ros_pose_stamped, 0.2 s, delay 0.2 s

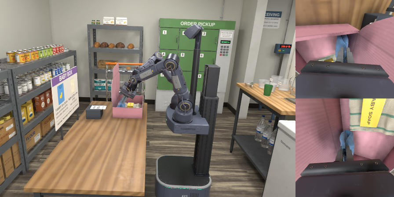R 533 15 120, 45 25 -86, -88 -2 -47, 8. L 531 121 120, 46 -23 -86, 88 2 47, 8. Base. Camera 308 1757 666, 2 -95 -30, -100 -3 4
right_pose: {position: {x: 0.5326, y: 0.0146, z: 0.1202}, orientation: {x: -0.710, y: 0.651, z: -0.084, w: 0.255}}
right_gripper: {position: 0.0080}
left_pose: {position: {x: 0.5306, y: 0.1215, z: 0.1199}, orientation: {x: 0.694, y: 0.668, z: 0.091, w: 0.253}}
left_gripper: {position: 0.0075}
base: {forward: 0.0000, left: 0.0000, turn_left: 0.000}

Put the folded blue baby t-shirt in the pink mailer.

right_pose: {position: {x: 0.5104, y: 0.0142, z: 0.1067}, orientation: {x: -0.710, y: 0.651, z: -0.083, w: 0.254}}
right_gripper: {position: 0.0056}
left_pose: {position: {x: 0.5085, y: 0.1211, z: 0.1071}, orientation: {x: 0.694, y: 0.668, z: 0.090, w: 0.252}}
left_gripper: {position: 0.0049}
base: {forward: 0.0000, left: -0.0002, turn_left: 0.000}
